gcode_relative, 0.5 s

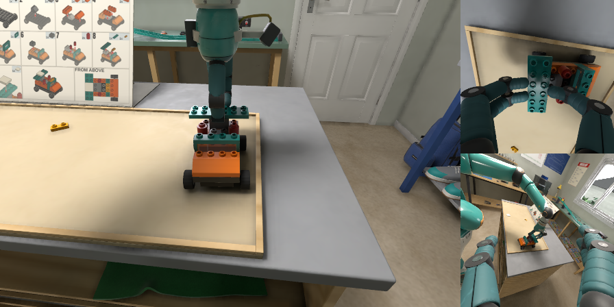R 290 -242 407, 45 86 -23, 84 -33 43, 126, tips 0 -75 146, 12 74 147, -12 74 147. L 529 56 80, 1 1 -100, -100 -9 -1, 26, tips 0 23 129, 12 -20 130, -12 -20 130. Base. Head 5 35. Camera 195 8 238, 81 7 -58, 9 -100 0

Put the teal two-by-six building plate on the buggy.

T2 G91 G1 X0.4 Y0.1 Z0.6 A0.0 B0.0 C0.0 S37.5
T2 M100 (thumb) 0.0 7.2 -0.5
T2 M100 (index) 0.0 -8.0 -0.2
T2 M100 (middle) 0.0 -8.1 -0.1
